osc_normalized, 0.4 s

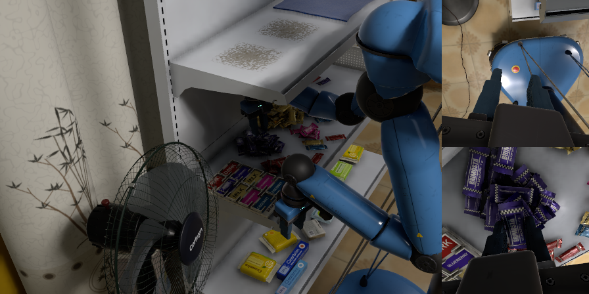R 577 -153 793, -7 -10 -99, -41 -90 12, 27. L 268 194 784, 10 -14 -99, -26 -96 11, 36. Base. Camera -126 999 1669, 49 -65 -57, -82 -57 -5

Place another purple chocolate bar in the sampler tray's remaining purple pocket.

[-0.079, 0.437, 0.013, 0.023, -0.066, -0.698, 0.64, 0.000, 0.000, 0.000, 0.000, 0.000, 0.000, 0.23, 0.000, 0.000, 0.000]
